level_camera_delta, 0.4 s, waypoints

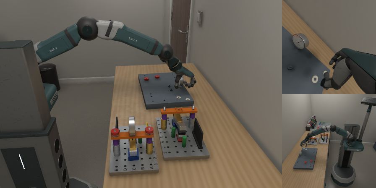R 216 514 1029, -1 100 0, 99 1 14, 18, tips 17 24 107, 17 70 108, 6 44 75. Base. Camera 596, -1 46 89, 100 2 0

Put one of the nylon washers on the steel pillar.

R518532476500504499499t500500500i500500500m500500499 B500500500
